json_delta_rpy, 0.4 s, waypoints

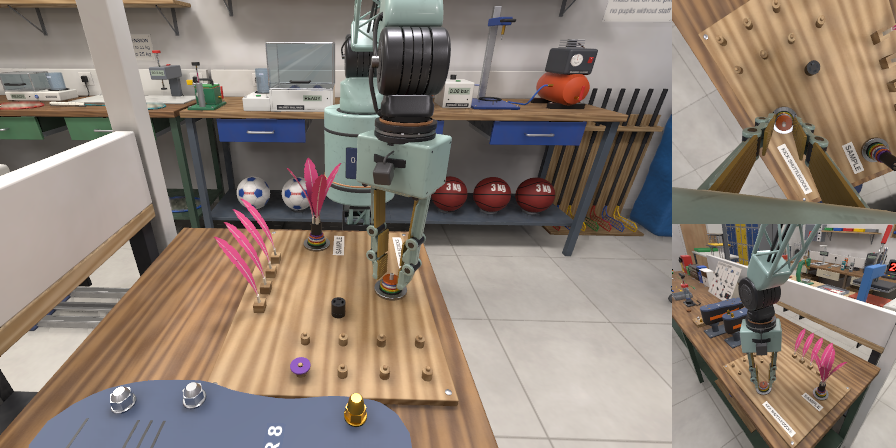R 856 16 48, 0 0 -100, -60 -80 0, 37. Camera 1383 -77 411, -89 -1 -46, -2 100 0

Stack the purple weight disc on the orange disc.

{"arm": {"position": {"x": 12.8, "y": -9.7, "z": 20.0}, "rotation": {"roll": -0.1, "pitch": 0.0, "yaw": 0.0}}}
